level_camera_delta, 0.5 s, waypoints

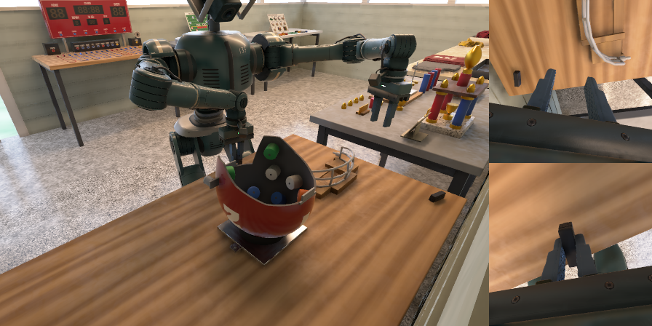R -28 486 853, 0 100 -1, -88 0 -48, 15. L 416 321 795, 0 100 -1, -36 1 93, 40. Base. Camera 556, 0 51 86, 100 0 0

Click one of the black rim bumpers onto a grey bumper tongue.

R493420417499563500485 L500499500500500500499 B500500500
